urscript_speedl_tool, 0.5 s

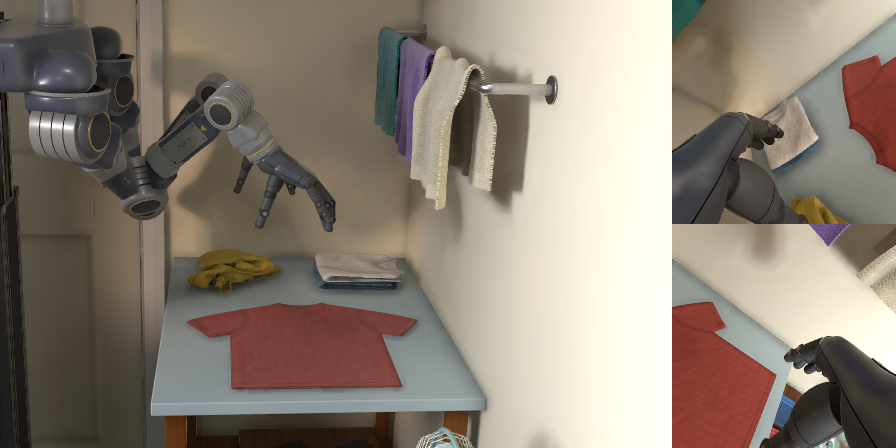R -53 465 1550, 1 100 -1, 99 -1 11, 96, tips 15 -12 123, 21 106 124, 4 106 125, -13 107 122, -28 104 102. L -131 507 1934, 0 100 0, -99 0 -12, 96, tips 15 12 123, 21 -106 124, 4 -106 125, -13 -107 122, -28 -104 102. Base. Camera 740, 1 29 96, 100 -5 0

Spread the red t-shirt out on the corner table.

speedl(in_tool([0.004, -0.006, 0.066, -0.03, -0.03, 0.07]), a=5) # right
rq_move(0) # right
set_thumb([0.000, 0.000, 0.000]) # right
set_index([0.000, 0.000, 0.000]) # right
set_middle([0.000, 0.000, 0.000]) # right
set_ring([0.000, 0.000, 0.000]) # right
set_little([0.000, 0.000, 0.000]) # right
speedl(in_tool([0.000, 0.000, 0.000, 0.00, 0.00, 0.00]), a=5) # left
rq_move(0) # left
set_thumb([0.000, 0.000, 0.000]) # left
set_index([0.000, 0.000, 0.000]) # left
set_middle([0.000, 0.000, 0.000]) # left
set_ring([0.000, 0.000, 0.000]) # left
set_little([0.000, 0.000, 0.000]) # left
set_base([0.000, 0.000, 0.000])
